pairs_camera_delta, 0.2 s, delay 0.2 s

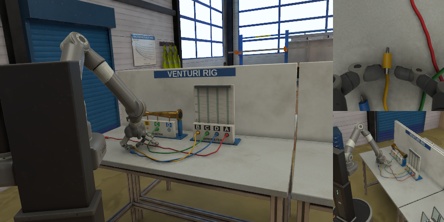R -181 203 1419, -11 78 61, 89 -20 41, 18, tips 0 -22 158, 30 123 158, 0 19 160, -30 125 157. Base. Camera 479, -6 -98 -20

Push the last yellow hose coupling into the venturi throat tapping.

position x=+0 y=+6 z=+1 rotation rx=+0.1 ry=+0.0 rz=-0.1 grip=-10 thumb thumb_x=+0 thumb_y=+4 thumb_z=+0 index index_x=+0 index_y=+2 index_z=-1 middle middle_x=+0 middle_y=-6 middle_z=+1 ring ring_x=+0 ring_y=+0 ring_z=+0 | base forward=+0 left=+0 turn_left=+0.0
